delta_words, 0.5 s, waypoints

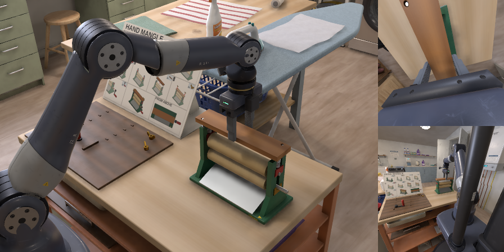R 106 657 979, 1 100 0, 71 -1 71, 55. Base. Camera 860, -2 55 84, 100 4 0

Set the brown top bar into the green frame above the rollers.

R down 12 tipaway 0 close 10 B500500500
